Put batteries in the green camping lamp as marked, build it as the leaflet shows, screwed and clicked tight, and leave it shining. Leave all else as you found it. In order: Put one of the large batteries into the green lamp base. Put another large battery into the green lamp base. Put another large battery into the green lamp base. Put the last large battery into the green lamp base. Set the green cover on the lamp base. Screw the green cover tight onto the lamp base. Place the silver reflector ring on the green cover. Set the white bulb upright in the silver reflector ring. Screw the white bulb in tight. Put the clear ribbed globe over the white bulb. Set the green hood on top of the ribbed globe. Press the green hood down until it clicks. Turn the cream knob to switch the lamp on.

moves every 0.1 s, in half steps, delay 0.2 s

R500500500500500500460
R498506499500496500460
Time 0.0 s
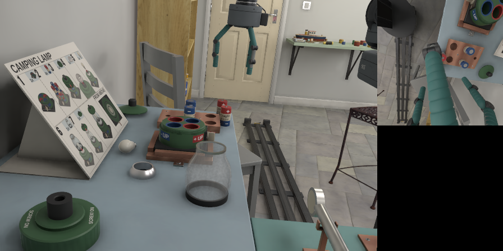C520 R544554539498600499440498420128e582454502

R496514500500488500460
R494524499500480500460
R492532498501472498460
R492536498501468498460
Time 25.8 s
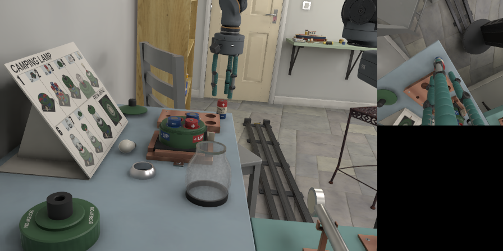C520 R536580556500600500599500513049e568467523

R499530502
R499522502
R500514500500500500477
R500508500
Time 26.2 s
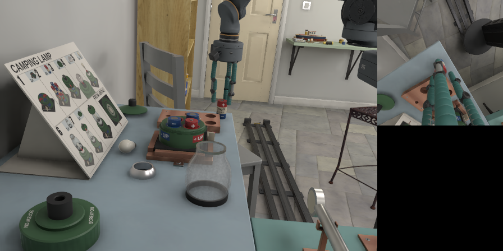C520 R536585557500600500599500513049e566471525

hold
hold
hold
R500484500
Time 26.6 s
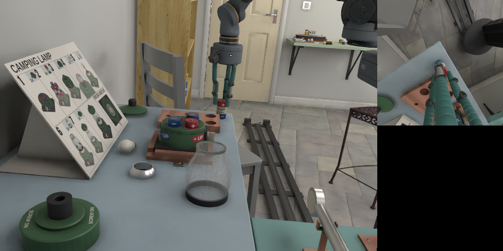C520 R536586557500600500599500513034e566472525

R500462500
R501436498
R500418496
R492410485
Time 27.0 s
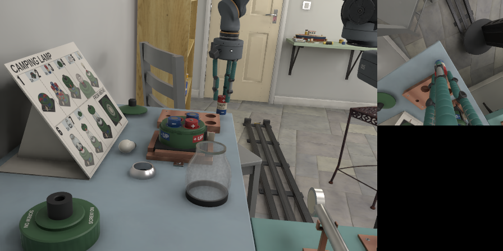C520 R536578556500600500599500513034e568467523

R484414471
R470438446
R458462426
R451484413
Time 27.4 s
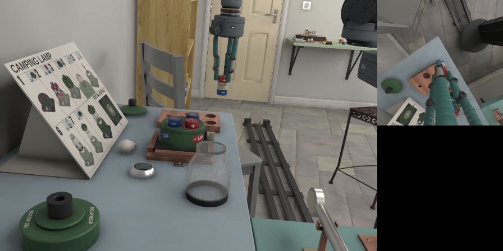C520 R531560548500600500599500513034e570457515

R450496410
R451500409
R451500409
R450500410
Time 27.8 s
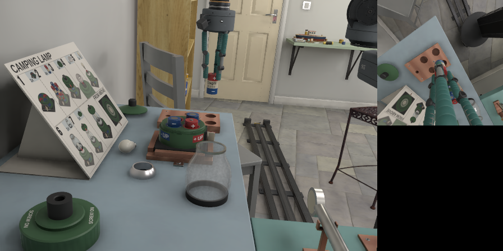C520 R520558528500600500599500513034e565456503

R448500409
R451500409e480520444
R450500410
R450500410
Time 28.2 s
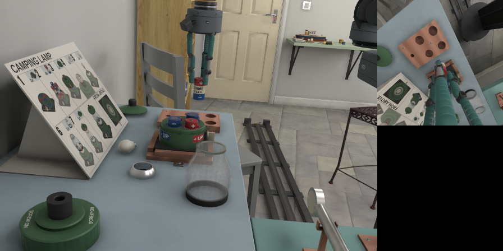C520 R509558508501600500599499513034e560459491

R451502413
R459504424
R466506439
R480514465
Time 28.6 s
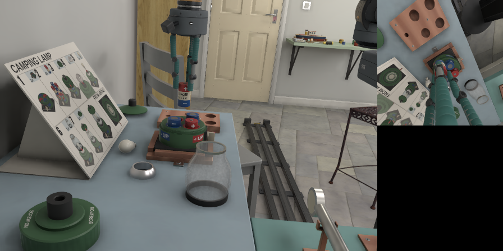C520 R501559491501600501599499513034e554464481

R491520486
R497522496
R500518500
R500510500
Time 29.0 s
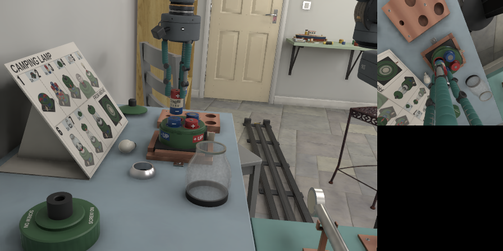C520 R498563486500600500599500513034e552467479

R500504500
R500502500
hold
hold
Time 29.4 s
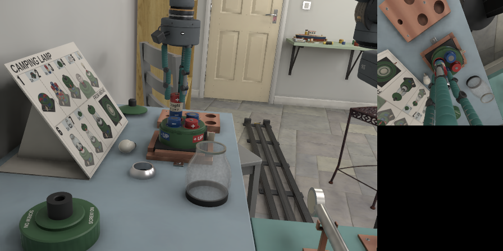C520 R498564486500600500599500513034e552468479

R502510501
R502522501
R499532502
R499536502
R500538500
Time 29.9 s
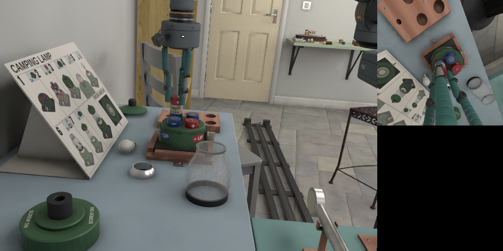C520 R498568486500600500599500513034e551470479

R500534500
R500530500
R500522500
R500512500
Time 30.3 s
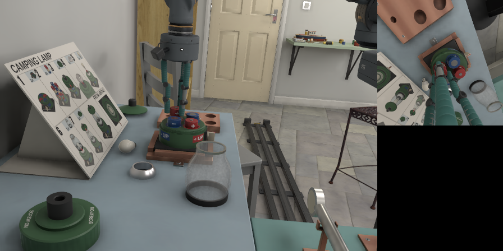C520 R498576487500600500599500513034e549475479

hold
hold
R500500500500500500510
R500500500500500500508
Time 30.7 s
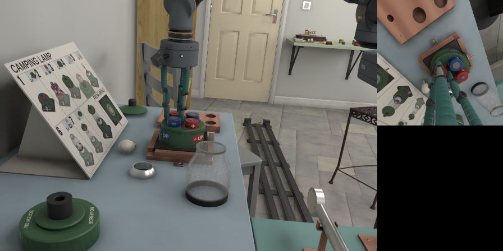C520 R498578487500600500599500513034e549476479

hold
hold
R500496500
R500482500
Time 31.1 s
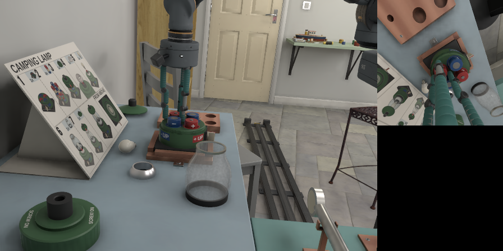C520 R498578487500600500599500513042e549476479

R499466497499498502522
R494458481497498505500
R488456462498496508500
R477456436497494514500
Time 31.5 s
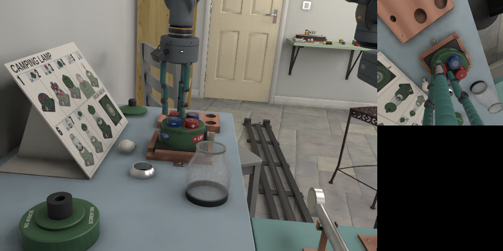C520 R497573486499600500599501514047e551471478

R470456416493492521500
R467454408492490523500
R467454408492490523500
R464454409490490524500
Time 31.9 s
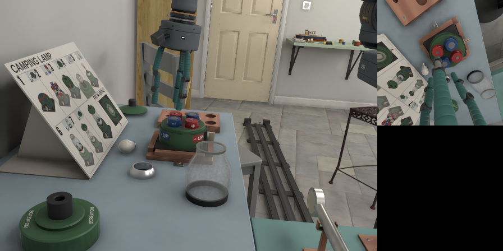C520 R492563471486599495597515519064e556465469

R465456407490490524500
R466456405492490523500
R466460403492490523500e524498454
R462468401491490525500
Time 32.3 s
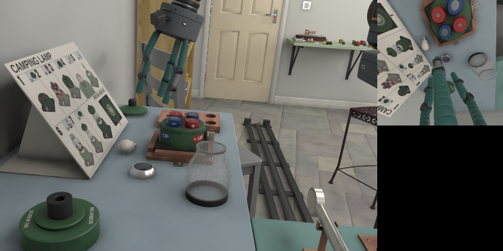C520 R485553451470594487591533524064e562460460

R463478399491490525500
R463486399491490525500
R463494399491490525500
R464500397491490525500
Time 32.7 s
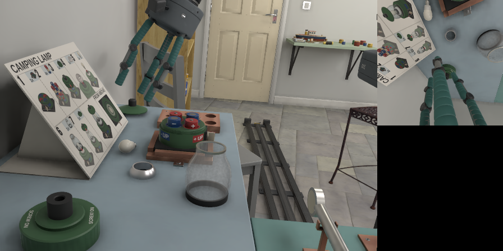C520 R477547429455587479582550528064e565463450

R463504394491490525500
R462504396490490527500
R465504400491490525500
R469502413493492521500
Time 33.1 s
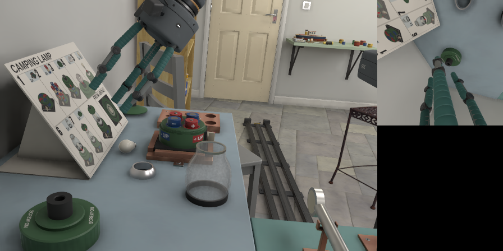C520 R468547403440574469567567531064e565470440

R474500430495494518500
R482502452495496513500
R488502471496496507500
R493500487498498504500
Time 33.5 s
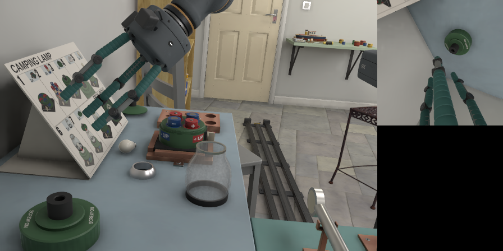C520 R463547388433565464558576531064e564478433

R495498493
R499500497499500502500
hold
R500500500
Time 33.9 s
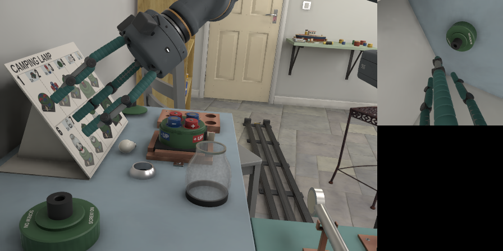C520 R461547386432563462555578531064e563480433

hold
R499502502
R500510500e503516499
R501522498e501528498
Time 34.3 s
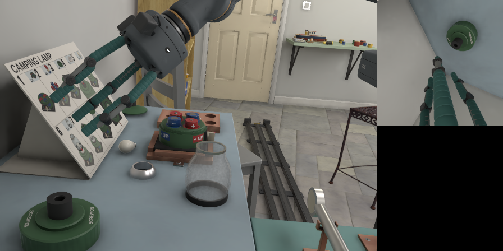C520 R461547386432563462555578530064e563480433

R501538498e500538500
R497548501e500546500
R499552502e500550500
R500544500e500546500
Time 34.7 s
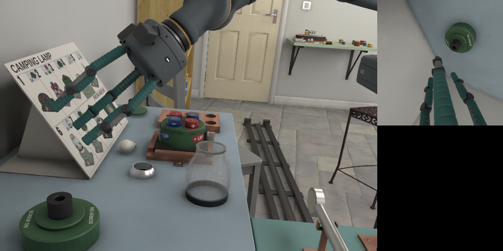C520 R462555386432563462555578531064e564489432

R500542500e500544500
R500542500e500542500
R500544500e500542500
R500542500e500542500
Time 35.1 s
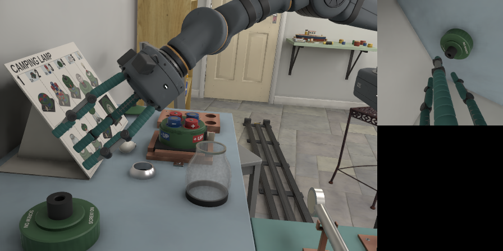C520 R461565386432563462555578530064e564499432

R500538500e500540500
R500526500e502530501
R500512500
hold
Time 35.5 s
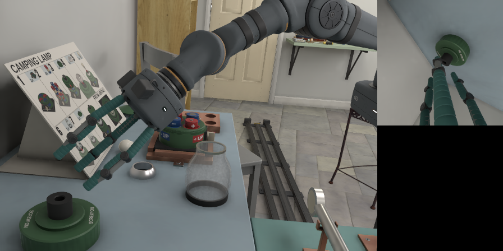C520 R461573386432563462555578530064e564507432

hold
hold
hold
R492512489
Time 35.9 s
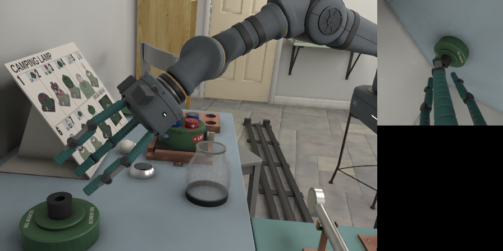C520 R461573386432563462555578530064e564507433

R484526478
R469538472
R459540474
R465530481
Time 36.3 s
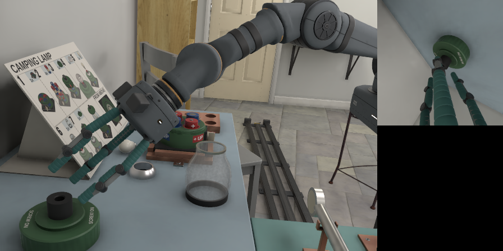C520 R458578382432563462555578531064e559512432

R480518487499500502474
R491506491
R496502495
hold
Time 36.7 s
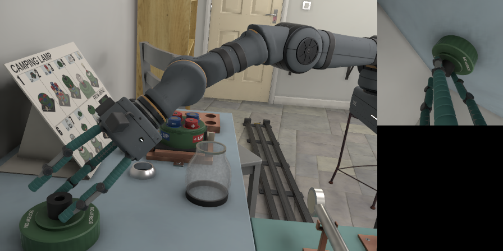C520 R453583379432563463555578531058e555522432

R497502501
hold
hold
hold
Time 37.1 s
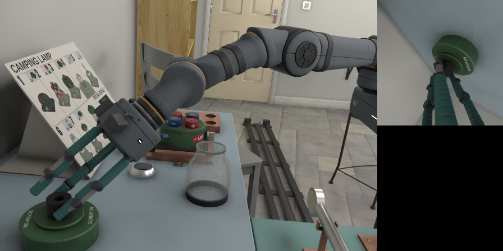C520 R452583379432563463555578530046e554523432

hold
hold
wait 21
R502486501
R503474506
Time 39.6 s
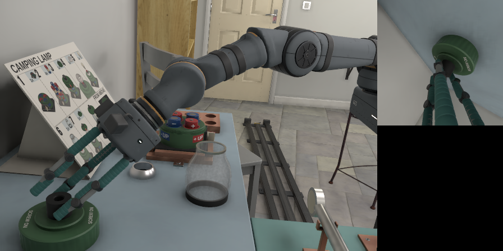C520 R452583379432563463555578530046e554523432

R513470527500498500500
R523474551
R532474571
R541472581501502498500
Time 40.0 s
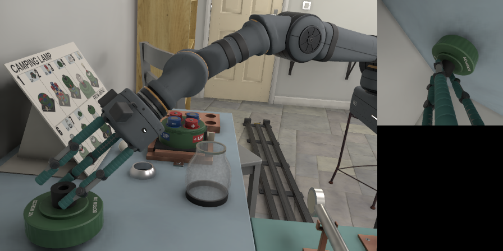C520 R455578385432562462554578531046e557512434

R545470585
R546472588
R544472591
R543472590
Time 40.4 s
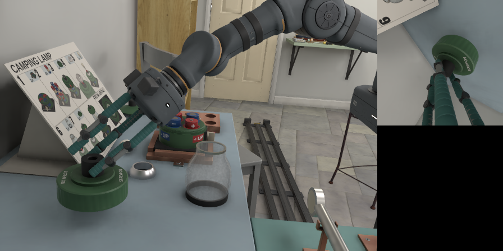C520 R465570405431562462554578530046e568504441

R544470589
R544470589e538460547
R542470588e537458546
R542470588e538464547
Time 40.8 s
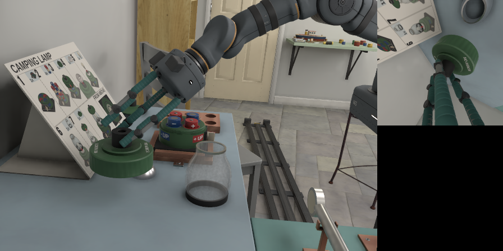C520 R475564425431562463554578530046e579496451

R542470588500498500500e538468547
R542472583
R536476573
R528482558501500498500
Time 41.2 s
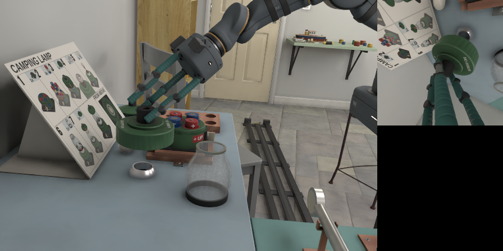C520 R483558442431561462553579530046e587489461

R519488537
R509492521
R505498512
R502498505
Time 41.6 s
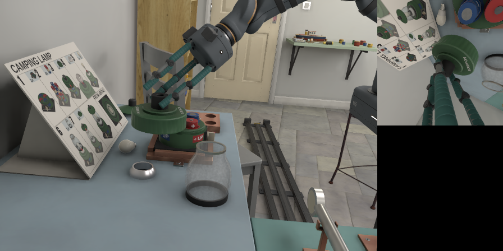C520 R488555451431562462554578531046e591486465

R501498503
hold
hold
hold
hold
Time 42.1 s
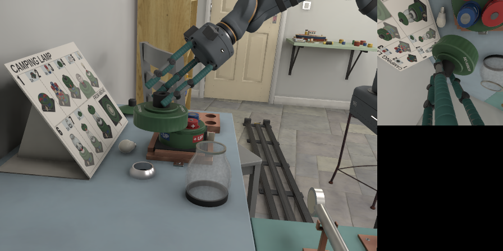C520 R488554452431562462554578531046e591486466

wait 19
R508500515
R518500534
R528500558
R536502573
R539504580
